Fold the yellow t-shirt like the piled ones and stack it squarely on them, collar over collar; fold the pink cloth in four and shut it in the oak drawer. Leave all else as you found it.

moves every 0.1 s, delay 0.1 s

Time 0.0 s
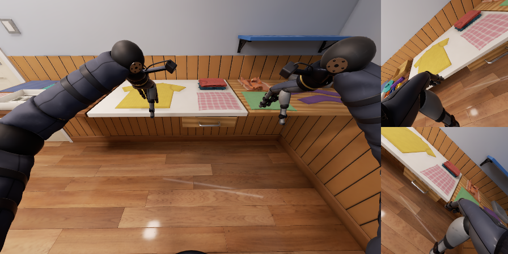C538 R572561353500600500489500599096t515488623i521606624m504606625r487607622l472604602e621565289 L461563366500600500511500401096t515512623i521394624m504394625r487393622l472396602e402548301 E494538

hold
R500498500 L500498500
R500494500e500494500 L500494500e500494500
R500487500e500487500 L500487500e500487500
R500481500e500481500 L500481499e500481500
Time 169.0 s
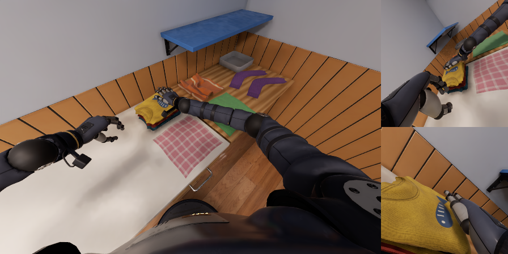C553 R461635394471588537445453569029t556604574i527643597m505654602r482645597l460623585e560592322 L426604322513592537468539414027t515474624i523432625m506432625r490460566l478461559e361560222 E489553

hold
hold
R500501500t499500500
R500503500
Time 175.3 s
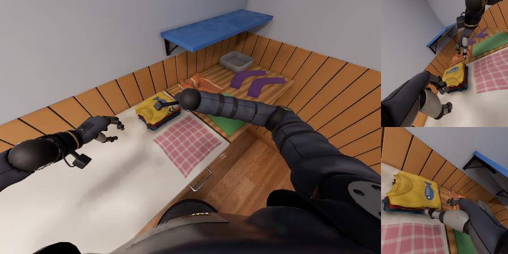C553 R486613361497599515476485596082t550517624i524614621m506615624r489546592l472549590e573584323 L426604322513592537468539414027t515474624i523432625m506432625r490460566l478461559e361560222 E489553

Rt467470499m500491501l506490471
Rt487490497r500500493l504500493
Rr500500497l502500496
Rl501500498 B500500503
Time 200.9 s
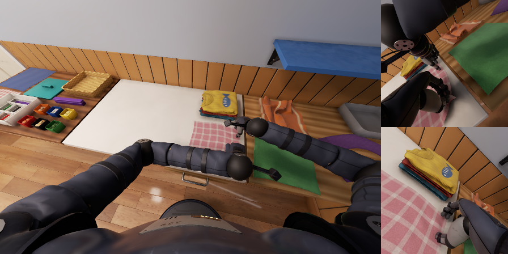C553 R561641350501600505520495598040t515519624i524574625m506575626r490540566l479539560e621586275 L548635308508600501466504406000t517456622i524444625m506449623r489457556l478458551e458603301 E500553

hold
hold
R500503500
Rt501499500
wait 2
Rt501501500i500499500m500498500
R500503499t501505500i500498500m500497499r500500499
Rt501510498i500495499m500495498r500500497l500500498
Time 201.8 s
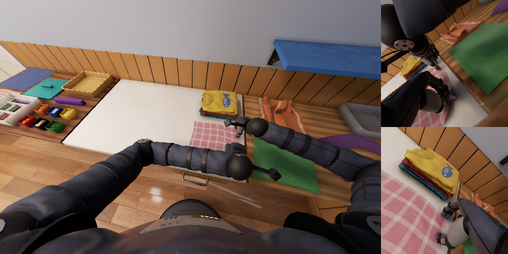C553 R561641350501600504520495598038t514520624i524573625m506573625r490540566l479539560e621586276 L548635308508600501466504406000t517456622i524444625m506449623r489457556l478458551e458603301 E500553

R500503499t502517496i499492498m500492497l501500497
R500503499t502520495i499490498m499490497r500500497
R500502498t501516496i499492498r500500497l501501497
Rt499492503i501504501m500503502r500500503l500500503
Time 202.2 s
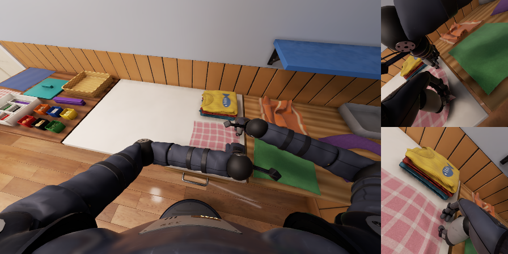C553 R560642349501600505520495598007t516540620i523563623m506563622r490540562l479539556e621587275 L548635308508600501466504406000t517456622i524444625m506449623r489457556l478458551e458603301 E500553

R500501498t499496503i500500501m500500502r500500502l500500502
R499502499t499488504i501504502m501503503r500500504l500500503
R499504498t500498501m500500501r500500501
Rt501506499i500496500m500495499r500501498l500500498
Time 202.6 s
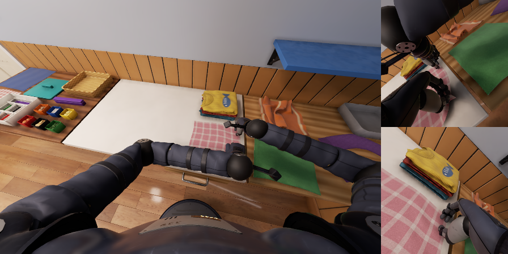C553 R560642349501600505520495598015t515536622i523566625m506565625r490540566l479539559e621587275 L548635308508600501466504406000t517456622i524444625m506449623r489457556l478458551e458603301 E500553

R500504497t501512496i499492498m500492497r500500497
R500504497t501513496i499492498m500492497r500500497
Rt501512496i499493498m500493498r500500497l501501498
R500503498i500495499l501501498
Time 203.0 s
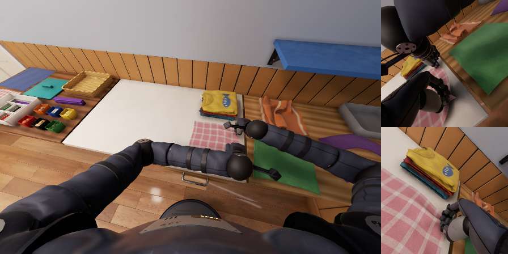C553 R560642349501600505520495598000t516548619i523559623m506557622r490540562l479539556e621587274 L548635308508600501466504406000t517456622i524444625m506449623r489457556l478458551e458603301 E500553

R500503497t501507498i499494499m500496499r500500497l501501498
R500504497t501508497i499493498m500496498r500500497l500500498
Rm500496499l500500498
R500504498i499493498m499496499r500501497l500500498
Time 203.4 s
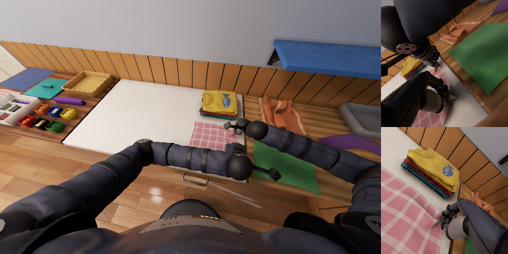C553 R560642348501600506520494598000t516549619i523558624m506554622r491540559l479540554e621587274 L548635308508600501466504406000t517456622i524444625m506449623r489457556l478458551e458603301 E500553

R500504497t501510496i499491498m499495499l500501498
R500505497i499491497
R500505497t501511495i499491497m500495498r499501499
R500504497t501510495i499491497m500494497l500501499
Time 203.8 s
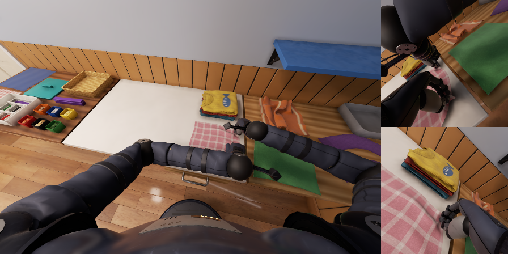C553 R560642348501600506520494598000t516551619i523557624m505553622r490541557l479541552e621587274 L548635308508600501466504406000t517456622i524444625m506449623r489457556l478458551e458603301 E500553

R500504497r499501499
Rr500502499
R500505498
Rr500501500
R500504498
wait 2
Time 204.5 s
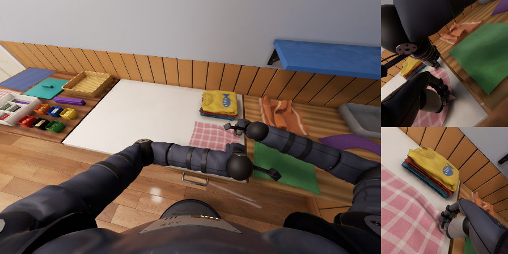C553 R560642347501600506520494598000t516551619i523556624m506552622r490543556l478542551e621587274 L548635308508600501466504406000t517456622i524444625m506449623r489457556l478458551e458603301 E500553

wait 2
R499503499 L500498500
R498501499 L501497500
R496499500499500499500 L501498500500501500500
R495496501499500498500
R494493501499500497500t501511495
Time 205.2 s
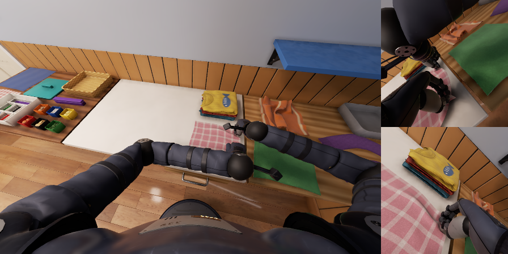C553 R559641347502600505520495598000t516551619i523556624m506552622r490543556l478542551e620587275 L548635307507600501466504406000t517456622i524444625m506449623r489457556l478458551e458603301 E500553

R493491501499500497500 L499499500
R492490502499500497500
R492490502499500497500t499490505i500500501m501502503r500497510l501497509 L499499500500500499500
R495494501t499492505i500498501m501501503
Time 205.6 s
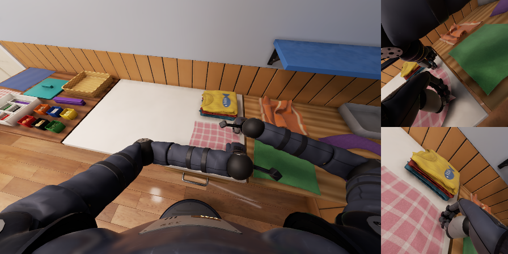C553 R556637347506600503520496598000t516551620i524557624m506553622r490543556l478542551e617588279 L548634308508600501466504406000t517456622i524444625m506449623r489457556l478458551e457603301 E500553

R498497500500500499500i500497501m500499502
R500499500i500495500m500497501l500500502
Rt499500500m500499500
R500500500t500509497i499495498m500496498r500500499l500500499
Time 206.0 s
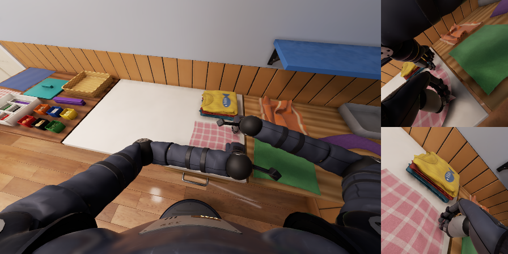C553 R555636348508600503520495598000t516543624i524554626m506552626r490540566l479539560e617588280 L548634308508600501466504406000t517456622i524444625m506449623r489457556l478458551e457603301 E500553

R500500500500497500500t500505498i499499499m500500498
R500499501500493501500t500492500i500509500m500509500r500499500
R501500501500490501500t499481500i501514500m500516500r500500501l500500501
R502500502500488501500t499478501i500516500m500517501
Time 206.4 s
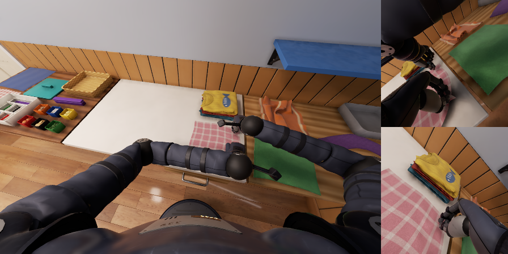C553 R556636348507600504513496599001t516541624i524557625m506557625r490540565l479539559e619587278 L548634308508600501466504406000t517456622i524444625m506449623r489457556l478458551e457603301 E500553

R501500502499486502500
R502500502499485502500t500493500m500505500
R502501502499483502500
R502501502500482502500
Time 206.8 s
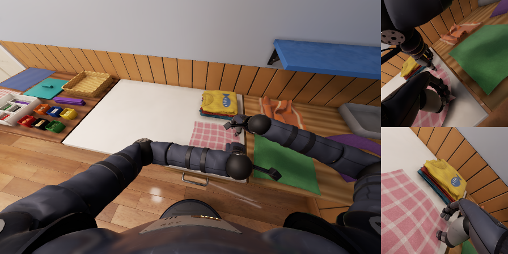C553 R556636349504600503492497600033t515523624i524571625m506571625r490540566l478539560e623582275 L548634307508600501466504406000t517456622i524444625m506449623r489457556l478458551e457603301 E500553

R502501502500482502500
R502501502500482502500
R502501503500483502500
R502502503500484501500
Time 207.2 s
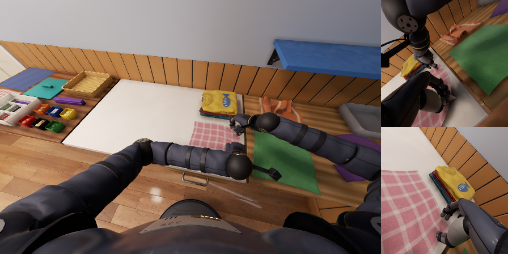C553 R557637350501600504466497594034t515522624i524571625m506571625r490540566l478539560e626578272 L548634308508600501466504406000t517456622i524444625m506449623r489457556l478458551e457603301 E500553

R501504502500486501500
R501504501500487501500
R502505501500488501500
R502505501500489501500
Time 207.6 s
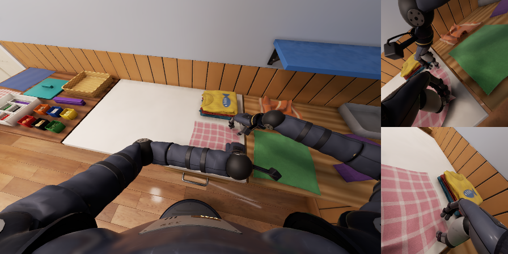C553 R557639350499600503447496585034t515522624i524571625m506571625r490540566l478539560e626576272 L548634308508600501466504406000t517456622i524444625m506449623r489457556l478458551e457603301 E500553

R501504501500490501500
R501504501500492501500
R500503501500495500500
R500501500
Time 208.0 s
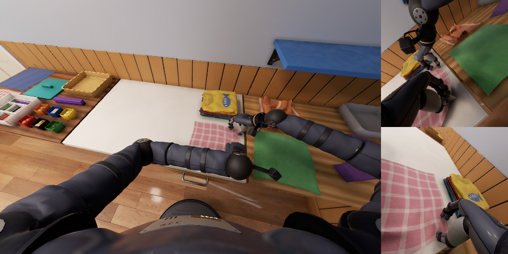C553 R558641351497600503436496577034t515522624i524571625m506571625r490540566l478539560e626576273 L548634308508600501466504406000t517456622i524444625m506449623r489457556l478458551e457603301 E500553

hold
hold
hold
R500501500
R500502500
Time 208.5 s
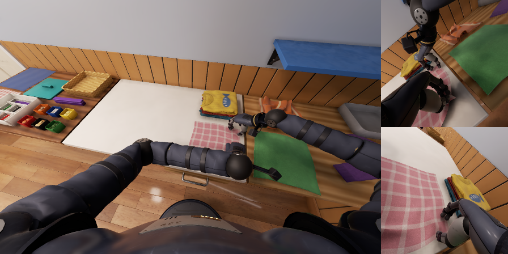C553 R558641351497600503436496576034t515522624i524571625m506571625r490540566l478539560e626576273 L548634308508600501466504406000t517456622i524444625m506449623r489457556l478458551e457603301 E500553

R499503500
R499503500
R500504500
hold
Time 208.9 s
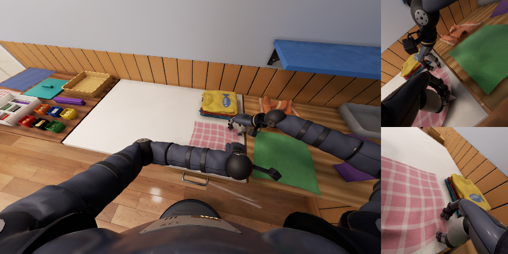C553 R558641351497600503436496576034t515522624i524571625m506571625r490540566l478539560e626576273 L548634308508600501466504406000t517456622i524444625m506449623r489457556l478458551e457603302 E500553

hold
hold
hold
Rt501501501
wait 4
R500505500499500500500
R499505500498500499500
R499505500498500498500t501501500
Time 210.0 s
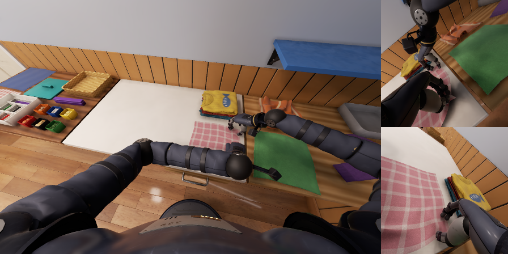C553 R558641352498600502436497576034t515522625i524571625m506571625r490540566l478539560e626576274 L548634308508600501466504406000t517456622i524444625m506449623r489457556l478458551e457603302 E500553

R499504501497500498500
R499504501497500498500t501501499
R499505501497500497500
hold
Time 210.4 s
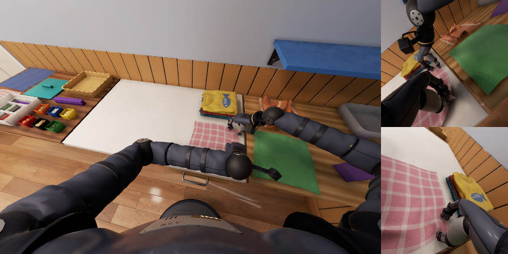C553 R558641352501600498436502576032t515523624i523570625m506571625r490540566l478539560e624577276 L548634308508600501466504406000t517456622i524444625m506449623r489457556l478458551e457603301 E500553

Rt500499500
R501504499i500502501m500502501
Ri501503501
hold
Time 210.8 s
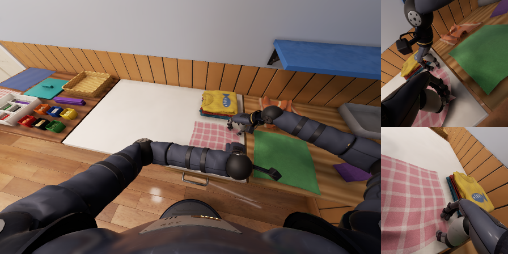C553 R557641352502600498436503576032t515523624i523570625m506571625r490540566l478539560e624577276 L548634308508600501466504406000t517456622i524444625m506449623r489457556l478458551e457603302 E500553

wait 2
Ri500503500m500502501
R500505499499500500500
R500504499500500501500i500504501
hold
R501504499501500500500
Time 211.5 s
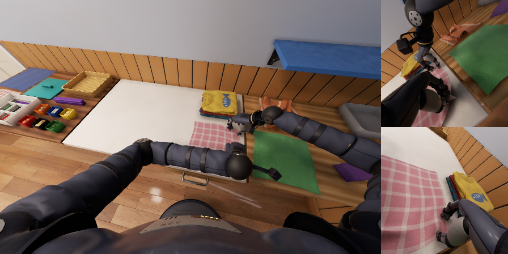C553 R558641352501600499436502577033t515523624i524572625m506571625r490540566l478539560e625577276 L548634308508600501466504406000t517456622i524444625m506449623r489457556l478458551e457603302 E500553

R500505499500500500500m500502501
R500504500t500501500i500499500m500500501
Rt500508499i500495499m500496499r500500499l500500499
Rt501515497i499492498m500493498r500500497l501500497
